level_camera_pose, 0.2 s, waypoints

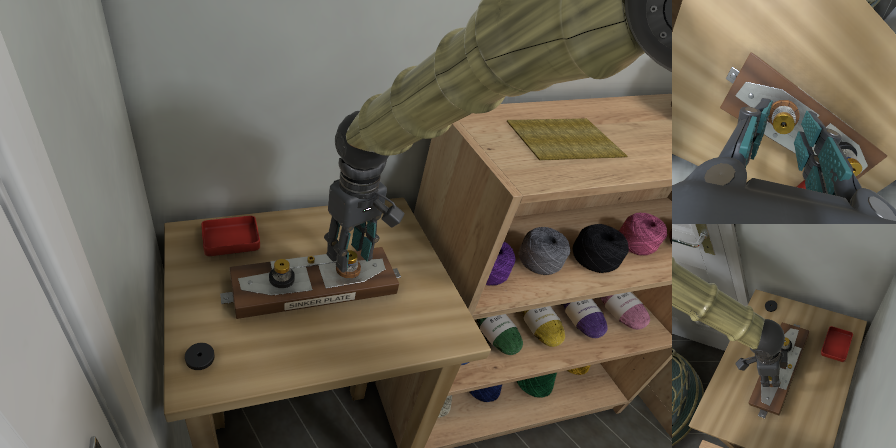R 71 604 617, 0 100 0, -83 0 -56, 42. Base. Camera 1512, 5 66 75, 100 -7 0
R518651404500600500417500444042 B500500500

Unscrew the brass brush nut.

R518653404500600501417500444042
